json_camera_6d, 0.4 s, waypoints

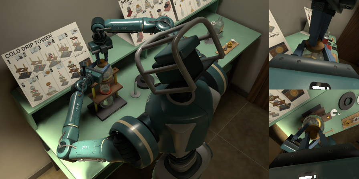R -166 -151 1319, 0 68 73, 86 -37 34, 32. L -169 -133 1338, 44 -60 67, 90 32 -30, 56. Base. Camera 1244, 0 -68 -74
{"right": {"position": [-0.166, -0.151, 1.319], "rotation": [-0.507, -0.632, 0.586, 0.862, -0.373, 0.344], "gripper": 0.032}, "left": {"position": [-0.169, -0.133, 1.338], "rotation": [0.036, -0.732, -0.681, 0.897, 0.324, -0.301], "gripper": 0.056}, "base": [0.000, 0.000, 0.000]}

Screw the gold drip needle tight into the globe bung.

{"right": {"position": [-0.166, -0.152, 1.320], "rotation": [-0.987, -0.120, 0.106, 0.159, -0.723, 0.672], "gripper": 0.032}, "left": {"position": [-0.169, -0.133, 1.338], "rotation": [0.030, -0.739, -0.673, 0.894, 0.321, -0.312], "gripper": 0.051}, "base": [0.000, 0.000, 0.000]}
